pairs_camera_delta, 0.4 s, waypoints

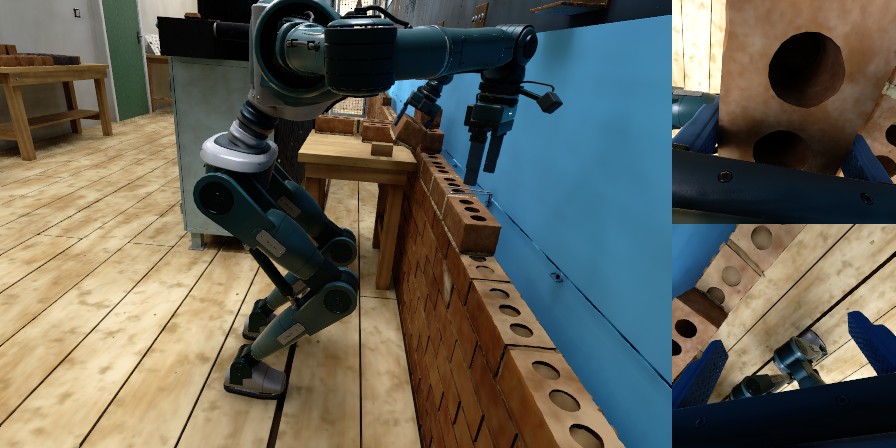R 264 -95 699, -8 91 40, -57 28 -77, 110. L 256 -336 1365, -49 79 38, 87 46 16, 85. Base. Camera 979, 7 -91 -40

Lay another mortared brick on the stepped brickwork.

R: position x=-1 y=+0 z=-1 rotation rx=+0.1 ry=+0.0 rz=+0.0 | L: position x=+74 y=+19 z=+30 rotation rx=-0.5 ry=+1.4 rz=-4.3 grip=-14 | base forward=+0 left=+0 turn_left=+0.0
